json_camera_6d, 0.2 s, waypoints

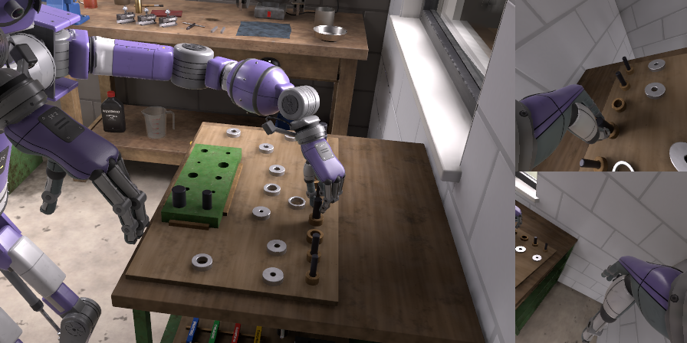R -194 50 611, -4 86 51, 97 15 -17, 96, tips 15 -12 123, 21 106 124, 4 106 125, -13 107 122. L 130 70 1120, -4 86 52, -61 -43 67, 5, tips 15 -33 125, 15 -62 125, 6 -44 74, -10 -40 66. Base. Camera 690, 4 -86 -51
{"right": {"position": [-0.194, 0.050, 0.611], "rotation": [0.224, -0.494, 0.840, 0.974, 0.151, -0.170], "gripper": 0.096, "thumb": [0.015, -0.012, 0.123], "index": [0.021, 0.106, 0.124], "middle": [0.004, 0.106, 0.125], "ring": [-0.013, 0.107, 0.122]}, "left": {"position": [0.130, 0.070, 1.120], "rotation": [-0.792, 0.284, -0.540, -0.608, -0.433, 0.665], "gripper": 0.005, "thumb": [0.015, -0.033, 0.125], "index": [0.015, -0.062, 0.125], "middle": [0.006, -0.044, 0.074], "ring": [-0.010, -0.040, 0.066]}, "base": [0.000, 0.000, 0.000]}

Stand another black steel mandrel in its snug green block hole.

{"right": {"position": [-0.194, 0.050, 0.611], "rotation": [0.224, -0.494, 0.840, 0.974, 0.151, -0.170], "gripper": 0.096, "thumb": [0.015, -0.012, 0.123], "index": [0.021, 0.106, 0.124], "middle": [0.004, 0.106, 0.125], "ring": [-0.013, 0.107, 0.122]}, "left": {"position": [0.130, 0.070, 1.120], "rotation": [-0.792, 0.284, -0.540, -0.608, -0.433, 0.665], "gripper": 0.000, "thumb": [0.017, -0.051, 0.119], "index": [0.018, -0.046, 0.120], "middle": [0.006, -0.044, 0.071], "ring": [-0.010, -0.040, 0.063]}, "base": [0.000, 0.000, 0.000]}
